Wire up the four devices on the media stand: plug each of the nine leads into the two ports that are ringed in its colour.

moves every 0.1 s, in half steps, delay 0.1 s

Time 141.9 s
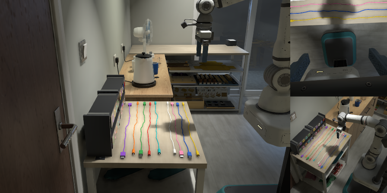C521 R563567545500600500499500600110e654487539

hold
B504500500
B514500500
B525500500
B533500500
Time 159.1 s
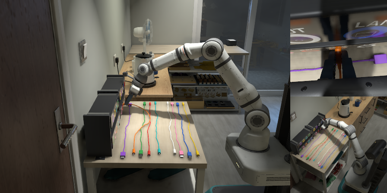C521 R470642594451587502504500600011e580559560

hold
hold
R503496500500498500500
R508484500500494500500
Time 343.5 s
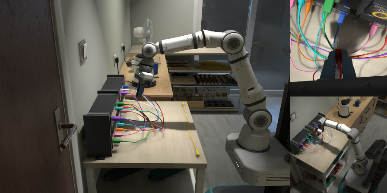C521 R489614550476597490465501594011e595548544

R487498607501516501500
R487500607500516500500
R486500608500518500500
R486500608501518499500
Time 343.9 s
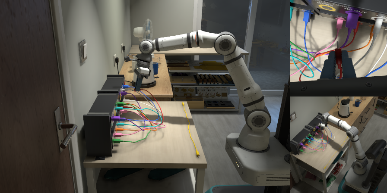C521 R486614574475597493476501597011e590551551

R487500607503516500500
R486500606501516501500
R484500604500516500500
R481506596500518500500
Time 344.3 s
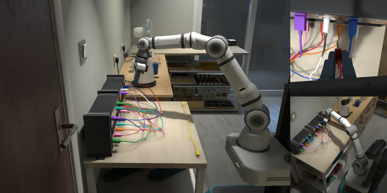C521 R483614597474597497489500599011e584557561

R474518568501518501500
R471524535501516501500
R472522516501512501500
R481516507500508500500
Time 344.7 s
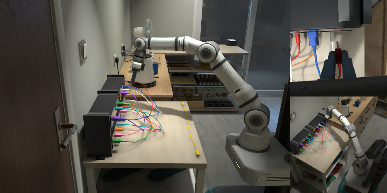C521 R479617612474597500501500600011e576565569

R492508503
R497502500
hold
hold
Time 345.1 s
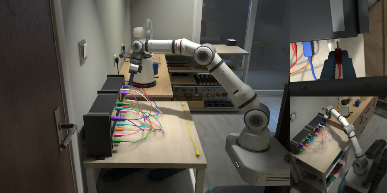C521 R476619613474597501505500600011e574567570

hold
R496500499
R492498500500498500500
R490500499
R490498499
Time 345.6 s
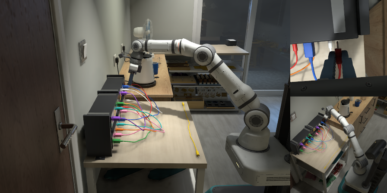C521 R475619613474597501504500600011e573568570

R490498499
R489500501
R489500501
R487500499
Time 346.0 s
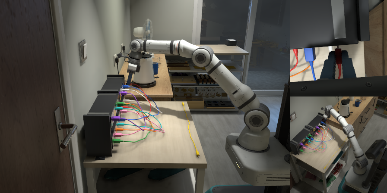C521 R473619613475597501504500600011e571570571

R484500499
R484502499
R482502500
R479502500
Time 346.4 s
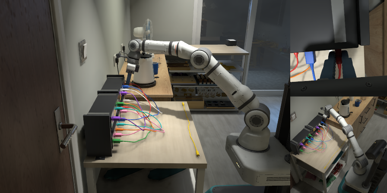C521 R472619613476597501504500600011e569572571

R479502500
R482502500
hold
hold
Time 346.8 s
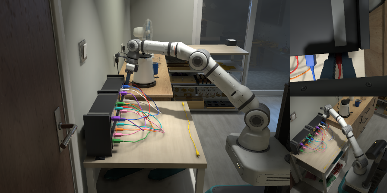C521 R471619613476597501504500600011e567574572

R487502499
R493502499
R496502499
R499502499500500503500
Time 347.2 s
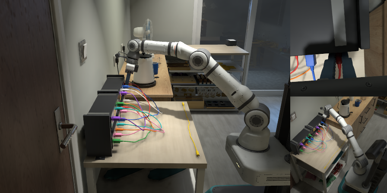C521 R471619613475597501504500600011e568574571

hold
R500500500
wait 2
R500500500500500500511
hold
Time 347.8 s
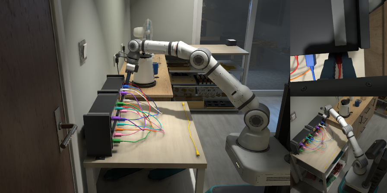C521 R471619613474597501504500600011e569572571

hold
hold
R503498500
R508486500500504500500
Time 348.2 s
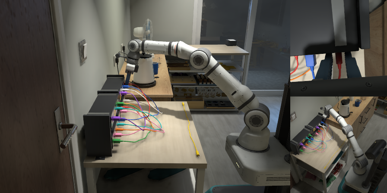C521 R471619613475597501504500600022e569572571

R518474500500510500500
R540472501500520500500
R558480504500530500500
R572492503500534500500
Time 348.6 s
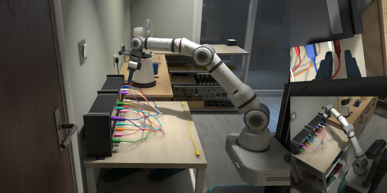C521 R477615613475597504515500599022e573568570

R581508503500536500500
R584516503500536500500
R584516503500536500500
R582518504500536500500
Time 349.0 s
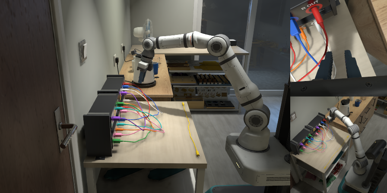C521 R494616614476597510540500591022e588555564

R582518504501538499500
R582520501501538499500
R579522502500536500500
R579524502499536499500
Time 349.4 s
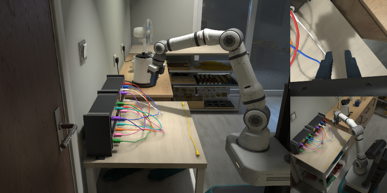C521 R512621614480596517564500577022e601547559

R579528502499536499500
R578530500501536499500
R578532497501536499500
R575536498500536500500
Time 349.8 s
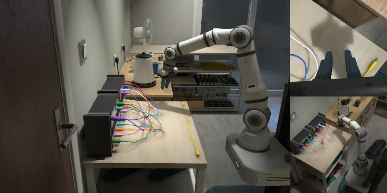C521 R528627614485597522583500556022e611543554

R573540496500536500500
R573544496500538500500
R571544496499538499500
R565544497499536499500
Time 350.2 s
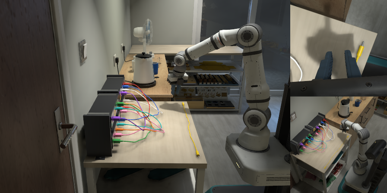C521 R544636613491597525595501531022e618541551

R557544500501536499500
R541540505501534499500
R523534510500530500500
R512528511500524500500
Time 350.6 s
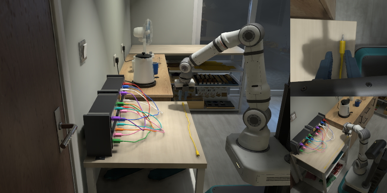C521 R555645614498597526600500506022e620541550

R508520510500516500500
R503510506500508500500
hold
hold
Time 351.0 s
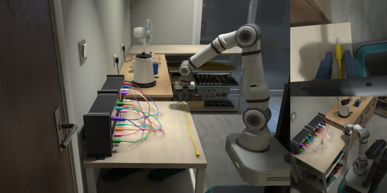C521 R556649616501597526600500496022e618541553

hold
R499506504
R499514507
R499520504
R500518500
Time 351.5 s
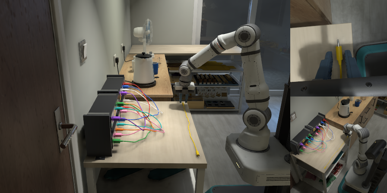C521 R556650616501597526600500496022e617542554

R500514500
R501510501
R500506500
R500502500
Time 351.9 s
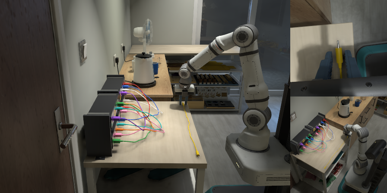C521 R556654617501597526600500496022e615542555

hold
R500500500500500500478
hold
hold
hold
